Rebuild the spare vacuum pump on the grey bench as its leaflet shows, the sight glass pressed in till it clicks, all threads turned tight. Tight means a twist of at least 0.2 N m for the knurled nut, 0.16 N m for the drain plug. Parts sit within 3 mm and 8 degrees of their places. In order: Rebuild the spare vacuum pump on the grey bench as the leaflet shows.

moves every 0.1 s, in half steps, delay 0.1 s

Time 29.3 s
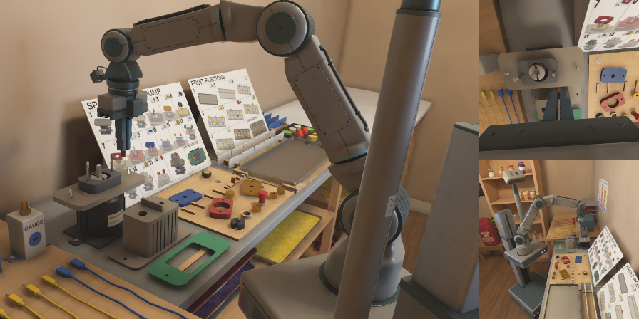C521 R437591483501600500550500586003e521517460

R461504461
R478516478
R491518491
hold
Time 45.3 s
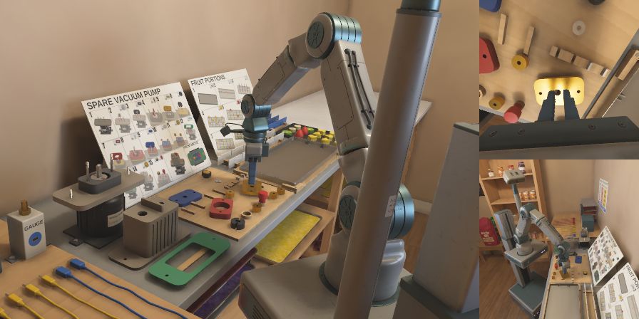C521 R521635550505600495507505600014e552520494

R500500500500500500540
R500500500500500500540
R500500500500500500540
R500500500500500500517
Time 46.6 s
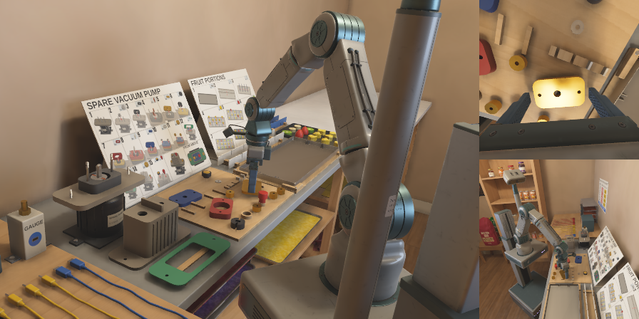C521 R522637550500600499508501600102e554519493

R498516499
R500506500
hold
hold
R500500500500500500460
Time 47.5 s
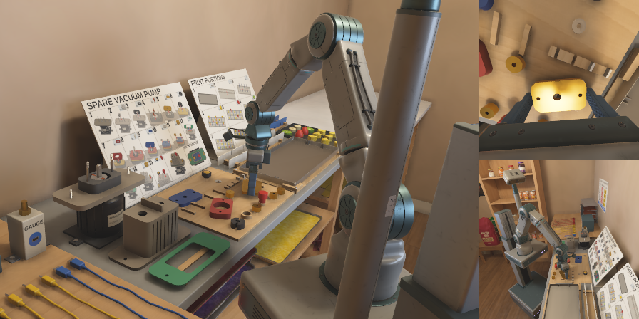C521 R522639550500600499508501600092e553520494

R490472493500502500490
R474454480
R452442467502506501500
R436440453500508500500
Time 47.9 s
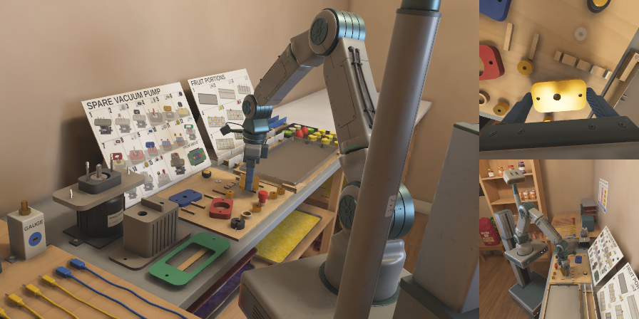C521 R516631546500600499510501599092e552516489

R425440445500510500500
R419442442500512500500
R418444440500512500500
R418446440500512500500
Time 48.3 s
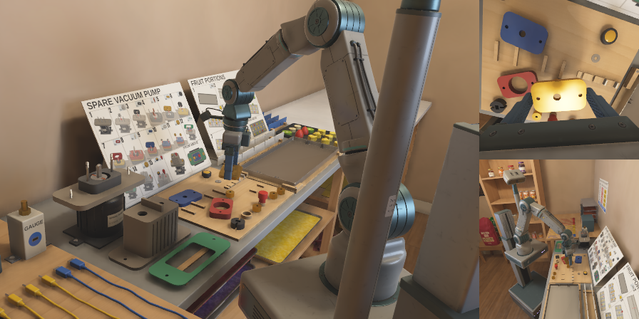C521 R500620534500600500518500598092e548511479

R418448440500510500500
R415448438499510502500
R415450438499512502500
R415452438500512500500
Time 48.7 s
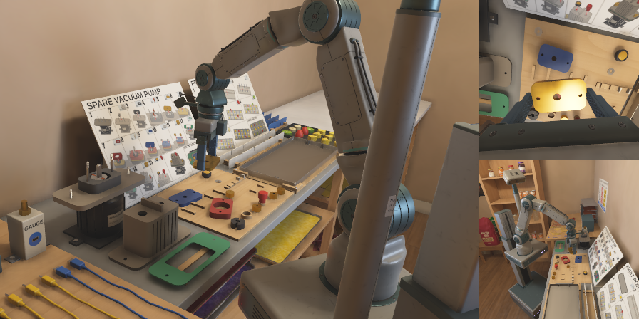C521 R483609521500600499526501596092e543509471

R415454438500512500500
R415456438500512500500
R415456438500512500500
R416458436500512500500
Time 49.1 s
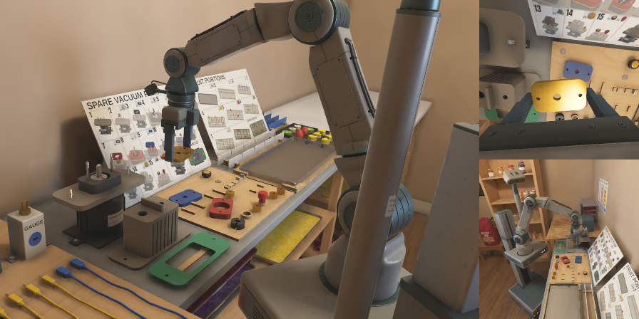C521 R468601510500600500534500594092e538510468

R414460435499512502500
R414462435499512502500
R411466436500512500500
R413470437500510500500
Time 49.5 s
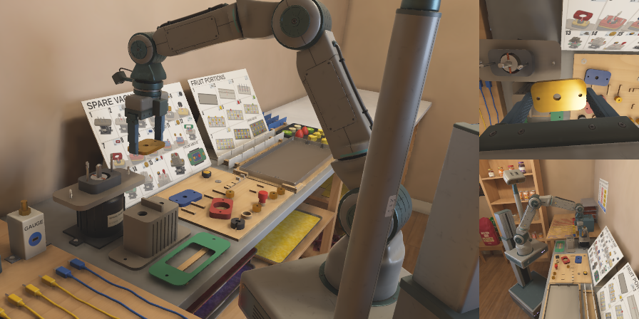C521 R447592494500600500543500590092e527514464

R417476439499510502500
R426486446499510502500
R438500454500510500500
R456514467500506500500
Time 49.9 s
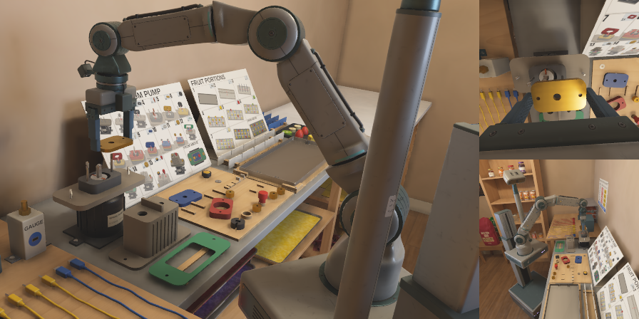C521 R433590484500600499549500587092e519519462

R479522483
R495520497
R500510500
hold
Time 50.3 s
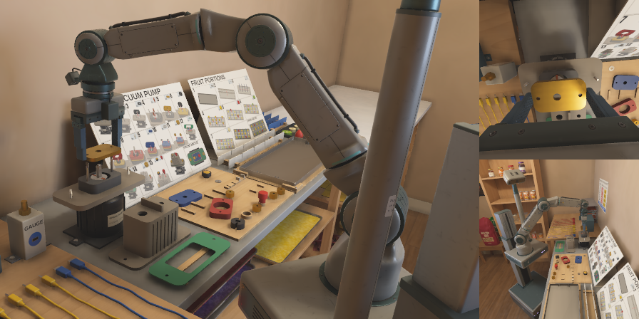C521 R429594481500600499550500586092e513522461

hold
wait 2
R502502501
R502506501498502499500
R500510500
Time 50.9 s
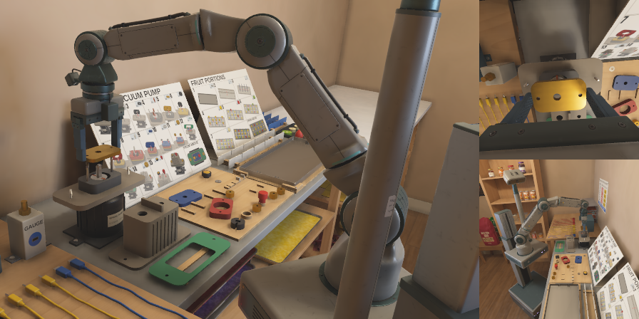C521 R429595481500600499550500586092e513523461

R500510500
R501508498
hold
R500500500
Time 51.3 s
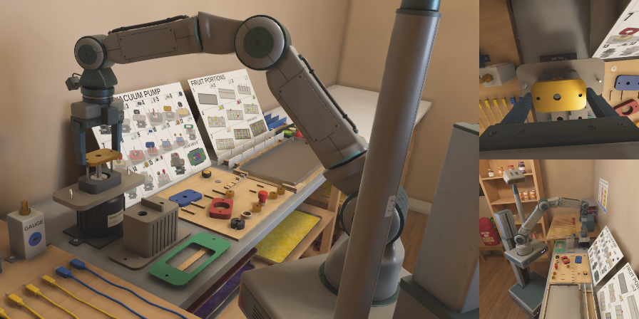C521 R429597481501600499551501586092e513523461

R502498501
hold
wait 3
R500512500
R500528500
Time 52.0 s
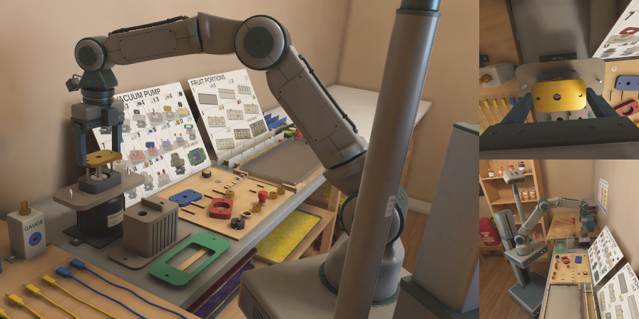C521 R429598481501600499551501586092e513523461

R500538500
R501534498
R502528501
R502522501
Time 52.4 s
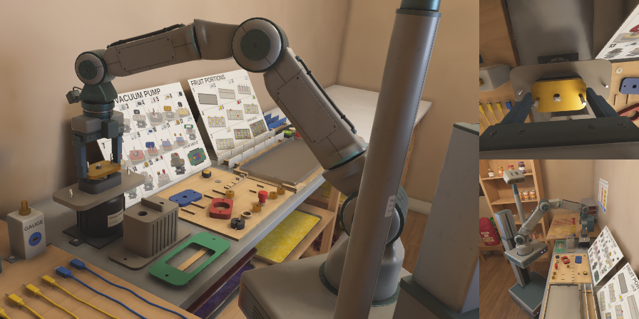C521 R429605480501600499551501586092e512524462

hold
R500502500
hold
hold
R500500500500500500510
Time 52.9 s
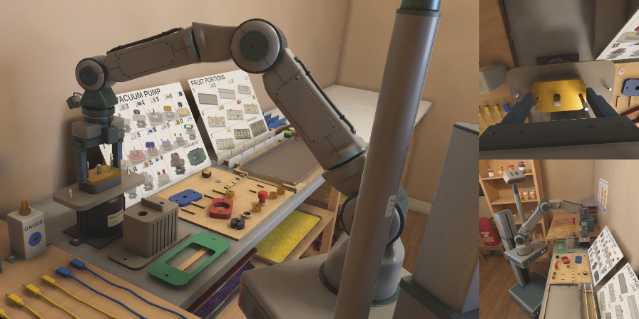C521 R429607481501600499551501586092e511525462

R501500498500500500508
hold
hold
R502496501
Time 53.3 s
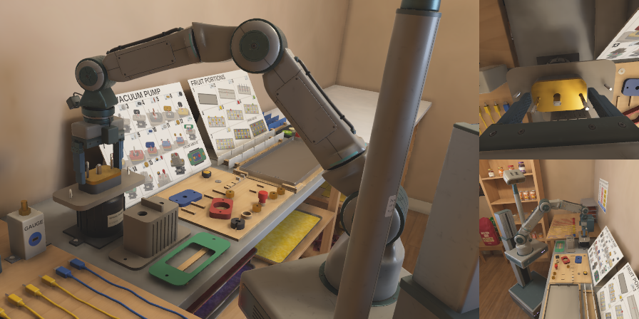C521 R429607480501600499551501586100e511525462

R502480501
R500458500
R500438500
R504428500
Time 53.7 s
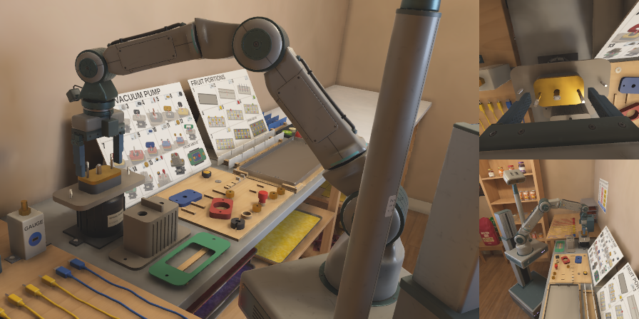C521 R429600480501600499551501586100e512523461

R527440504500496500500
R552462508500494500500
R579494512500492500500
R596520514500492500500
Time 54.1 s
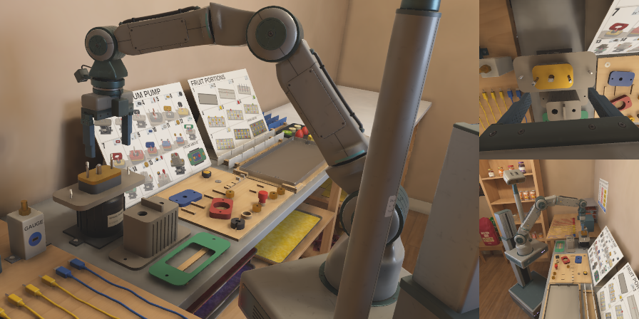C521 R436591482500600499549501587100e518519460

R604538516500490500500
R604542516500490500500
R602544515500490500500
R599546516501490498500
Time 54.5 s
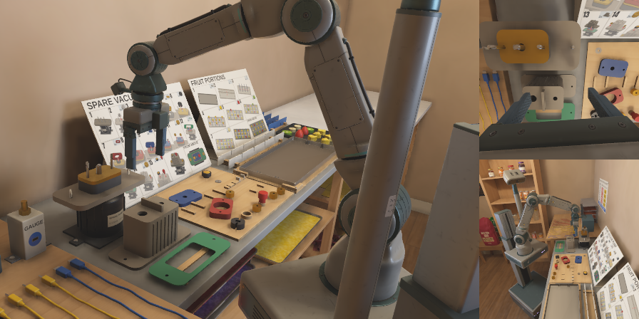C521 R460600485500600499541501591100e536507458

R598548515501490498500
R598552515500492500500
R598552515500492500500
R598554515500490500500
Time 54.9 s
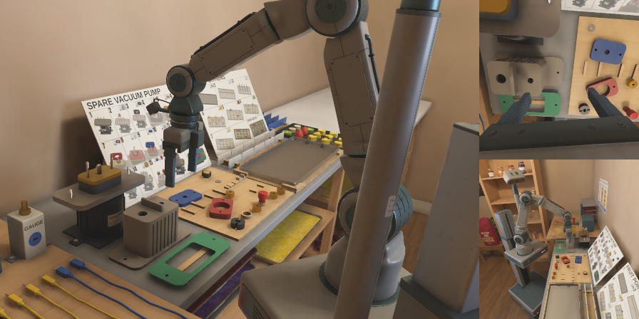C521 R480611489500600499536501593100e546503456

R596556514500490500500
R593558515501492498500
R587556514501492498500
R579556512500492500500
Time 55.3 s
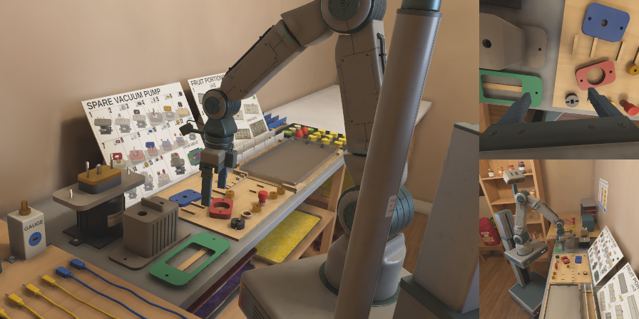C521 R497621491500600500530500595100e551502456

R566550510500494500500
R552544508500496500500
R531536504500496500500
R519528503
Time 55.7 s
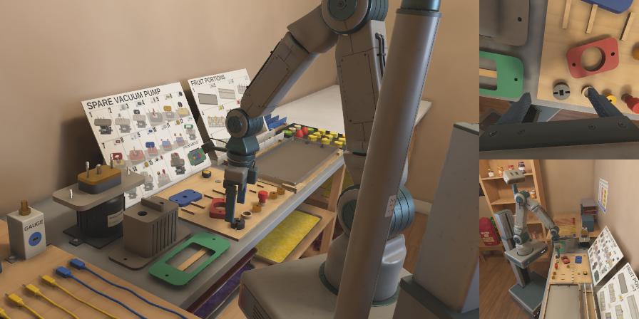C521 R510632493499600499525501597100e552503460

R508516502
hold
hold
hold
R500500500500500500460
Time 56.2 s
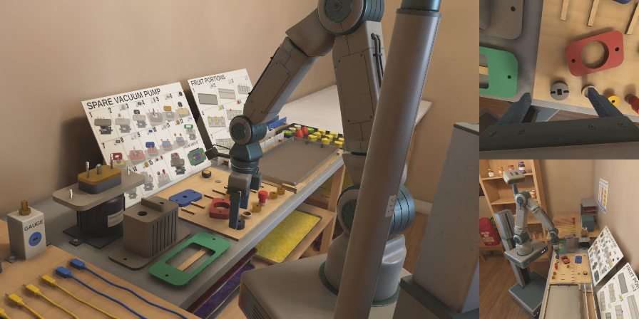C521 R511634493499600499525501597100e551503461

R500500500500500500460
R500500500500500500460
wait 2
R500500500500500500465
hold
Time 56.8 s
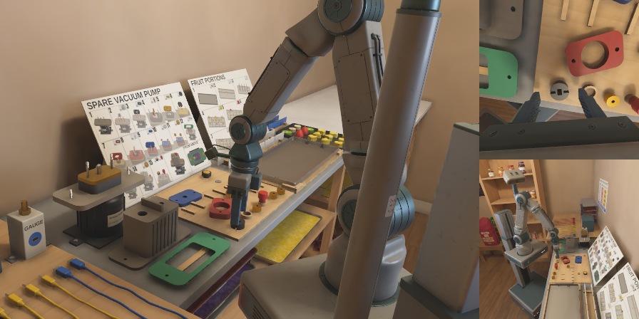C521 R511634493499600499525501597060e551503461

hold
hold
hold
R500506500
R500520500
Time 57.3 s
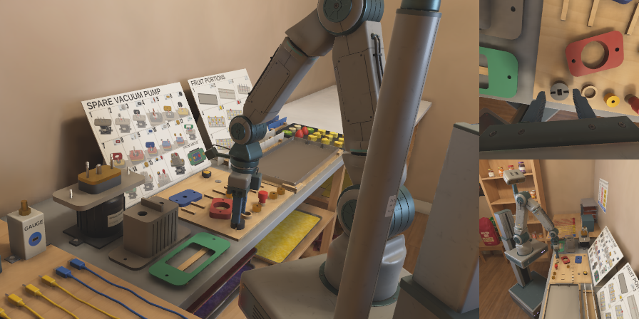C521 R511634493499600499525501597047e551504462

R500530500500502500500
R500528500
R500518500500502500500
hold
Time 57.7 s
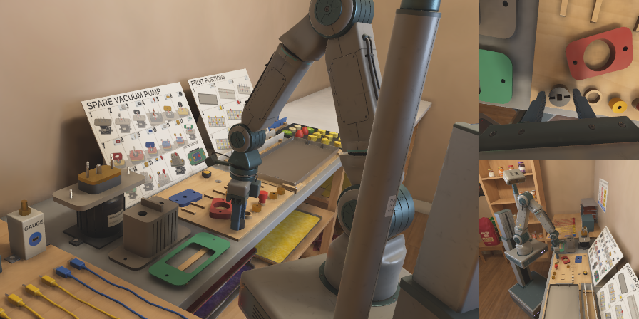C521 R511640493500600499526501596047e547506465

hold
hold
R501500498500500500460
R501500498500500500460
R500500500500500500462
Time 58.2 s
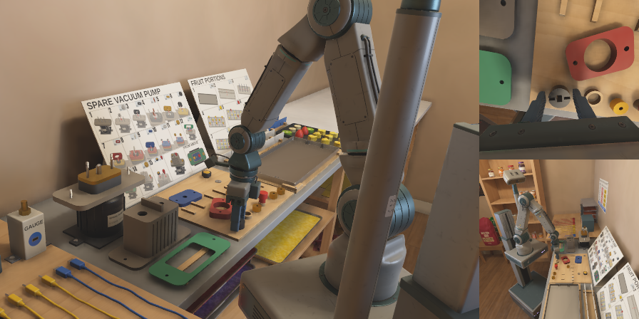C521 R511640493500600499527501596036e547506465

hold
R497490501500498500500
R491472500500496500500
R475452497500488500500
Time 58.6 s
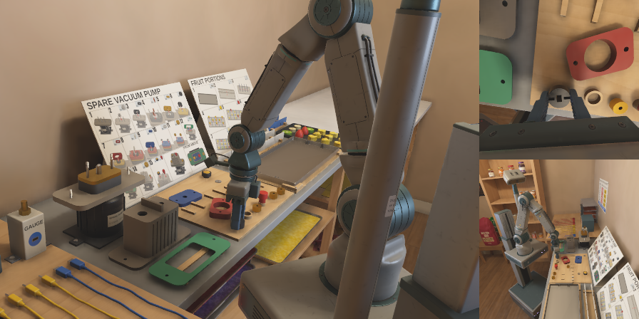C521 R511639493500600499526501597036e547506465

R453440490500478500500
R435434488500470500500
R419432487500464500500
R413432486500462500500
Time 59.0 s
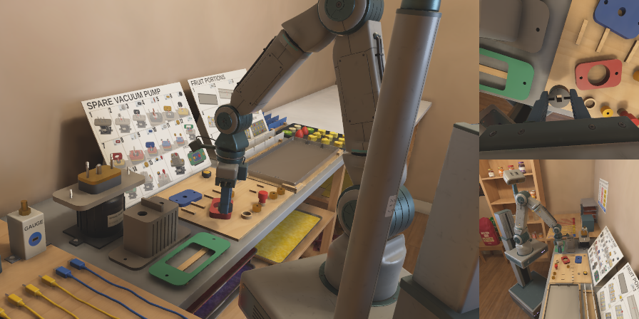C521 R498624491500600499506501600036e550503458

R411434485500460500500
R409436486500458500500
R407440485500458500500
R405442484500458500500
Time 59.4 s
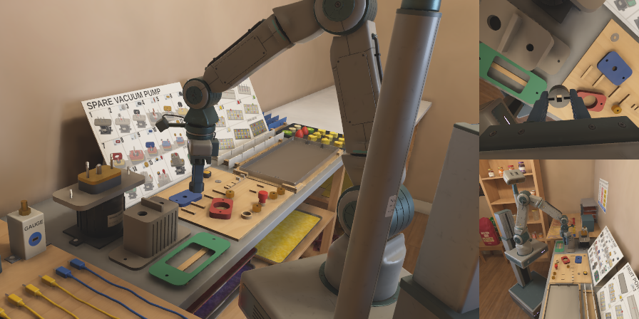C521 R479611488500600499476501597036e546504459

R405444484500458500500
R404446486499456502500
R402448485499456502500
R402450485500456500500e443530516
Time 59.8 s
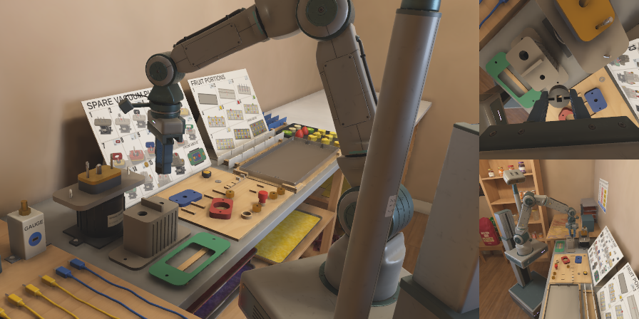C521 R462601485500600499450501587036e540507461

R399454483500454500500e435536515
R401464484499456502500
R402474485499458502500
R415490487499462502500
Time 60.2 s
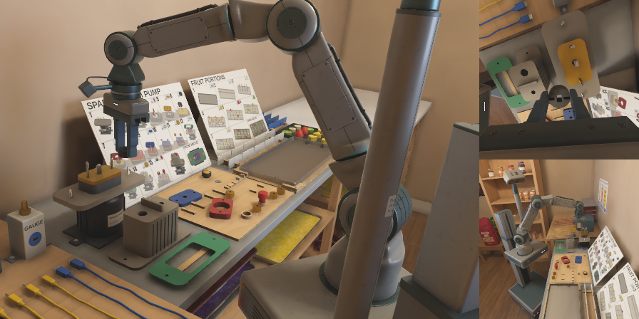C521 R438592481501600498423502564036e523517466

R432512489502470501500
R459526493502480501500
R481530497
R496522500499498502500
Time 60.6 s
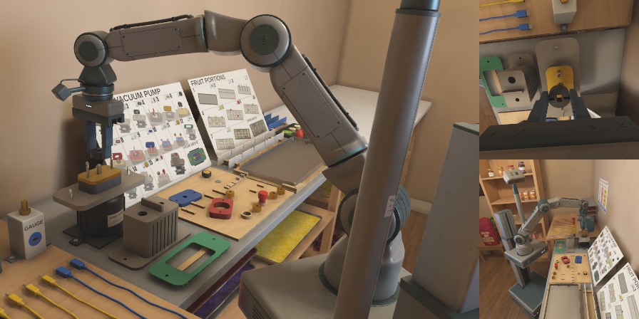C521 R428596479501600499414501551036e514524467

hold
hold
hold
hold
